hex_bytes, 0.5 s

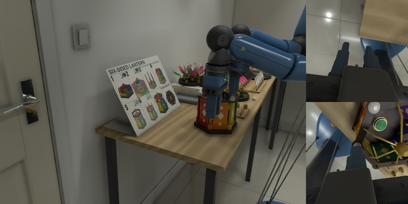R 321 304 965, 0 100 0, -49 0 87, 0. L 188 297 729, -1 100 0, 51 0 86, 31. Base. Camera 489, 0 34 94, 100 0 0

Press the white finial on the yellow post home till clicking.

8007F6913800800800FF4800800800800800800AB9800800800
